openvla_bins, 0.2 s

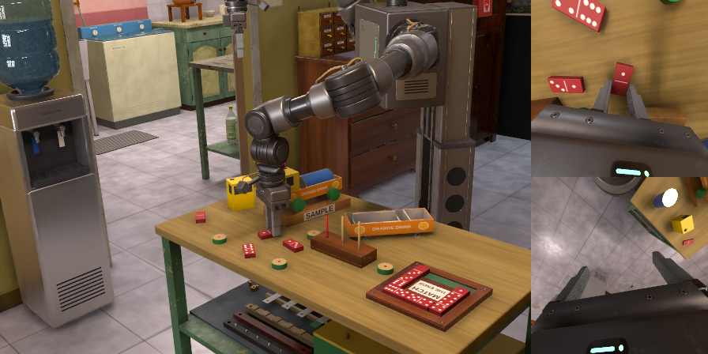R -81 -390 1898, 5 94 34, 10 33 -94, 110. L 21 130 1547, 5 94 34, -35 -30 89, 28. Base. Camera 666, -5 -94 -34

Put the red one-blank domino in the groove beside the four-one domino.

128 128 128 128 128 128 255 128 128 128 128 128 128 0 128 128 128
